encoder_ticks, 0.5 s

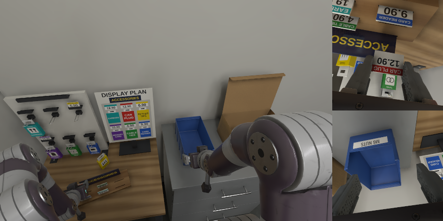R joints 0 -15 40 137 0 -19 0, 370 -187 1049, 61 0 -80, 0 100 0, 94. L joints 34 47 44 104 -18 -61 -6, 416 357 836, 71 16 -69, -22 98 0, 49. Torso joints 768. Base. Camera 24 -11 1649, 73 -10 -68, -14 -99 0
2047,1878,2502,3608,2049,1826,2048,94,2433,2587,2544,3234,1849,1356,1979,49,768,0,0,2048

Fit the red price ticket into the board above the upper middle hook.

2047,1878,2502,3608,2048,1827,2048,94,2476,2363,2422,3355,1679,1526,2094,47,768,0,0,2048
